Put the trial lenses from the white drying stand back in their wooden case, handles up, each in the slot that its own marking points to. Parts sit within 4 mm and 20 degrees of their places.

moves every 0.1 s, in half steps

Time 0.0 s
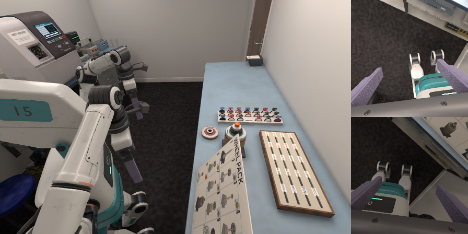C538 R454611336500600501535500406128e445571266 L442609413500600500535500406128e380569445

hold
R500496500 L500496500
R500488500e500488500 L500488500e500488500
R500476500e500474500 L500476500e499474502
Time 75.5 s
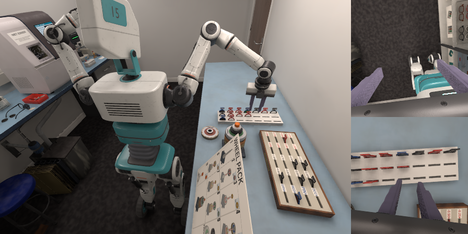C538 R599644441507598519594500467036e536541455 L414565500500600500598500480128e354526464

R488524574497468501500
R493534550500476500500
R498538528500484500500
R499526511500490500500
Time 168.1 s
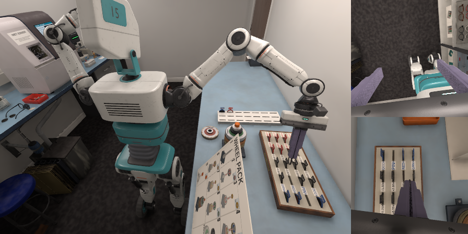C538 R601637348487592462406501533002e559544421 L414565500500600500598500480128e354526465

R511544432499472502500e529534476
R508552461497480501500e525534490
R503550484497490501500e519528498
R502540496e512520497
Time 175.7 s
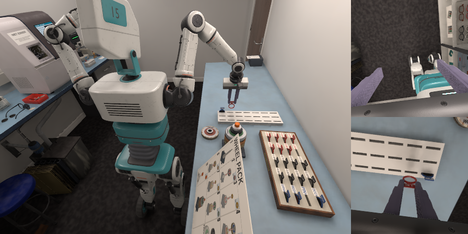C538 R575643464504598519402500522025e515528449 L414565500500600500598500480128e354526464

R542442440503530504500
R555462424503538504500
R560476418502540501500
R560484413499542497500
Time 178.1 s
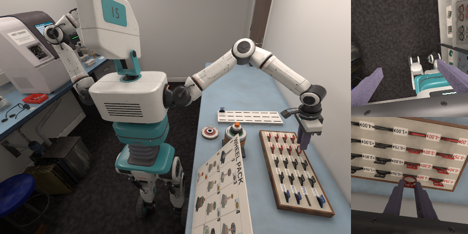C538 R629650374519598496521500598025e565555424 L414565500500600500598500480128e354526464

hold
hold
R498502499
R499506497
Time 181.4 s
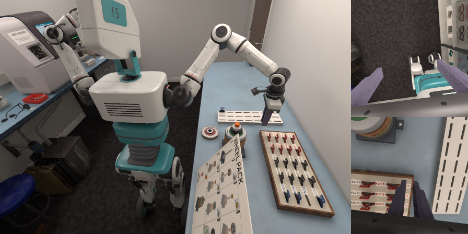C538 R599645413500600508524492597016e547544447 L414565500500600500598500480128e354526464

R439498590509498513500
R437500589507498512500
R435502588506496512500
R436504587504496511500
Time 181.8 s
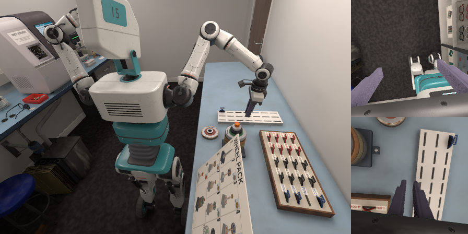C538 R585645433492599513523490597016e535541455 L414565500500600500598500480128e354526464

R437502585501496512500
R438498586499494511500
R440496587496494509500
R440496587494494508500
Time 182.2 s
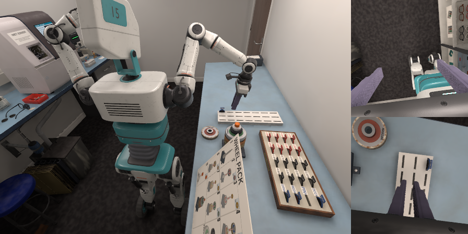C538 R571645452485598509520494598016e520542465 L414565500500600500598500480128e354526464

R445500582494496508500
R454510571495496506500e453514524
R467522555496496505500
R480532532498498504500
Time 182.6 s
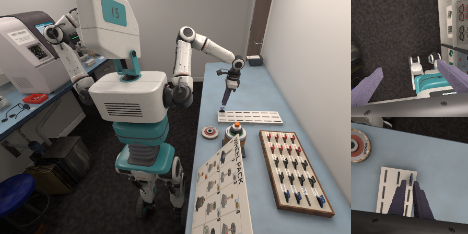C538 R562648466481598504517499599016e509546472 L414565500500600500598500480128e354526464

R490532515498498504500
R497518505
hold
hold
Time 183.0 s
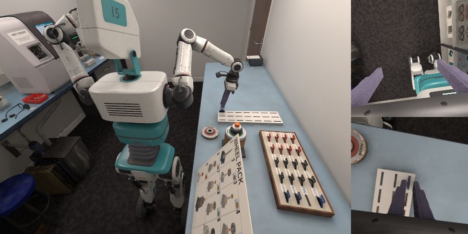C538 R561652467479598503516500599016e509549474 L414565500500600500598500480128e354526464

hold
R501518498
R501534498
R501534498
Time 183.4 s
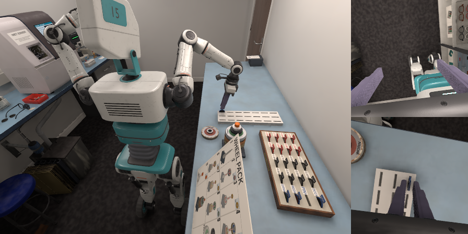C538 R561656467479598503516500599016e511550474 L414565500500600500598500480128e354526464

R500522500
R500510500
hold
hold
R500500500500500500484
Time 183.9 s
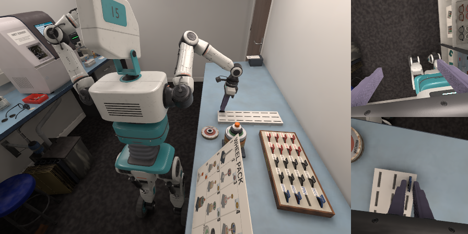C538 R561658467479598503516500599016e512552475 L414565500500600500598500480128e354526464

hold
hold
hold
R500496500
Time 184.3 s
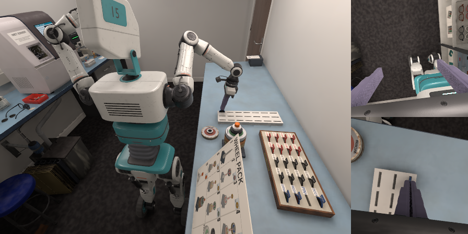C538 R561658467479598503516500599002e512552475 L414565500500600500598500480128e354526464

R500476500
R500450500
R503426495501496498500
R508416484504490497500
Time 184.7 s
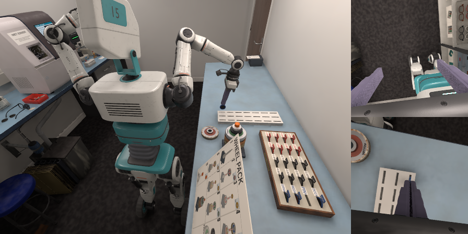C538 R561646466481598504514499599002e508547473 L414565500500600500598500480128e354526464

R522426459506482496500e506452461
R537444433508476497500
R543464416508472497500
R545476411509472495500
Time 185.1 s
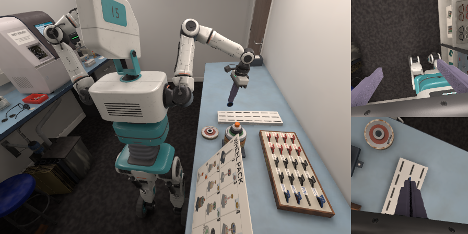C538 R569634450482598507495492600002e513537463 L414565500500600500598500480128e354526465

R544484408507472495500
R542488405506470496500
R542490405504468495500
R540492404504468495500e552482434
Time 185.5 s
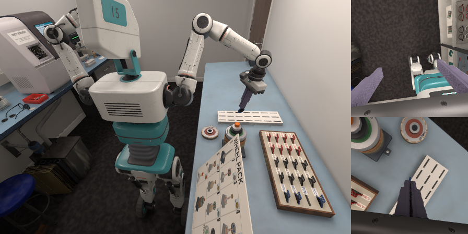C538 R579632429483598509472487595002e526532450 L414565500500600500598500480128e354526465

R539494401502468496500e548486432
R537494400499468497500e547492436
R535496399497468496500e542500445
R534498399497468496500e543512465
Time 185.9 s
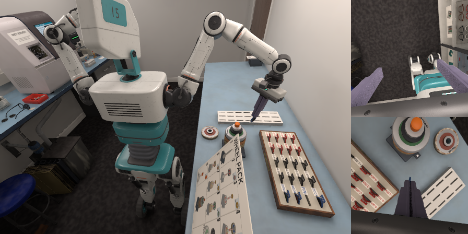C538 R587631407483598505449487585002e537530435 L414565500500600500598500480128e354526464

R534500399495468496500e543518472
R532502398494468495500e541520475
R530504397491468496500e543526481
R530506397491468496500e542528478
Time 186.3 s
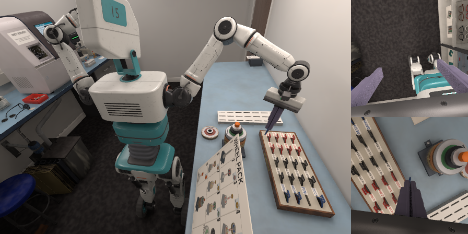C538 R594631384486599497429492570002e547535429 L414565500500600500598500480128e354526465

R528506396491470496500e544532474
R526508397493472497500e543534472
R524508396493472497500e541536466
R525508394493472497500e542542465
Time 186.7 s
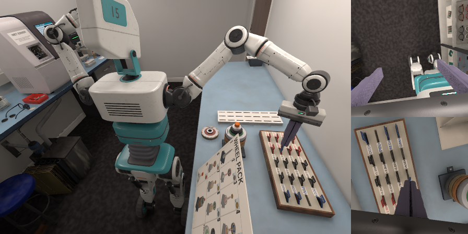C538 R600633361489599490415496553002e557542422 L414565500500600500598500480128e354526465

R524508396493474497500e544552464
R521508397493474497500e545560462
R519508396495476497500e544568455
R520510394494478499500e542576445
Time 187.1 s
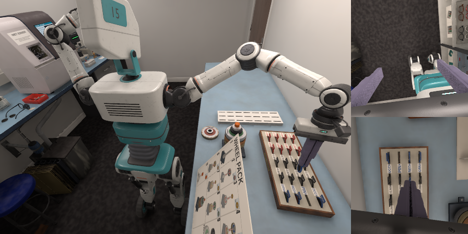C538 R605635337493599485407499536002e567556412 L414565500500600500598500480128e354526464

R518520398494478499500e535582441
R515532409496480500500e528590442
R512546439496484500500e520576459
R507554468496488498500e511548483
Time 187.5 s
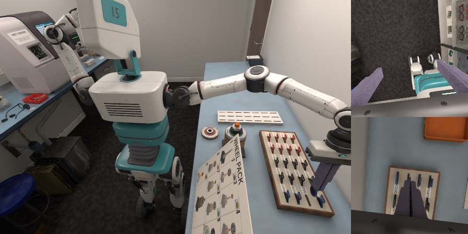C538 R608643321494598481403499523002e574574400 L414565500500600500598500480128e354526464

R503550486496494498500
R500540496
R500522500
hold
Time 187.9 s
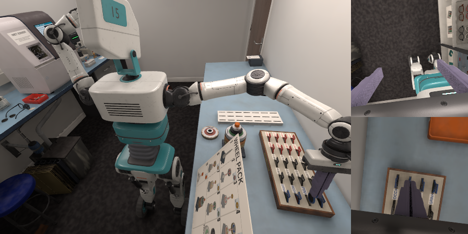C538 R608650320495598480402500521002e574578399 L414565500500600500598500480128e354526464

hold
hold
hold
R499506502
R497510501
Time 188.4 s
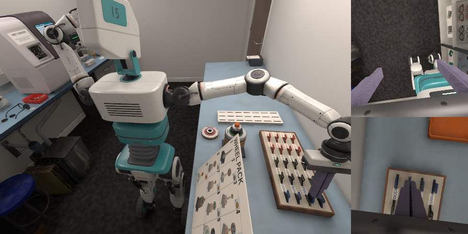C538 R608651320495598480402500521002e574578399 L414565500500600500598500480128e354526464

R498510499
R500510500
R499512502
R500512500
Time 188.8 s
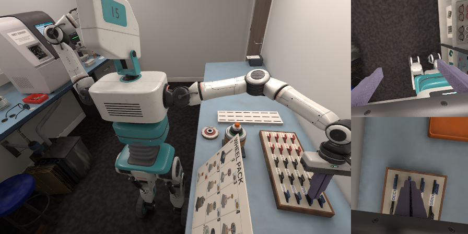C538 R607653320495598480402500521002e574578399 L414565500500600500598500480128e354526464

R502510501
R500512500
R500512500
R500512500
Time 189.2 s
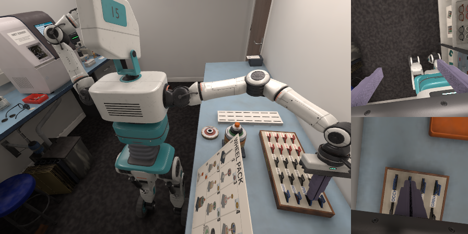C538 R607656320495598480402500521002e575578399 L414565500500600500598500480128e354526464

R500510500
R500510500
hold
hold
R500502500500500500514
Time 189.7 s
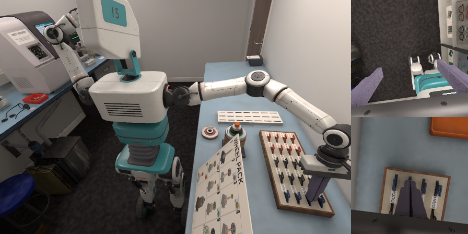C538 R607657320495598480402500521002e575579399 L414565500500600500598500480128e354526464

hold
hold
hold
R500496500
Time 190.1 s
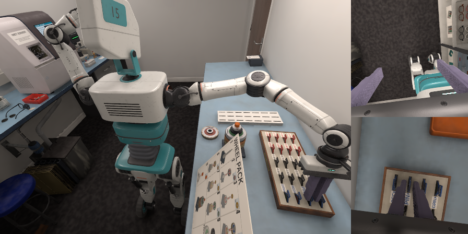C538 R607658320495598480402500521016e575579399 L414565500500600500598500480128e354526464

R500472500
R500448500501502498500
R498436508504512497500
R497432516509524495500
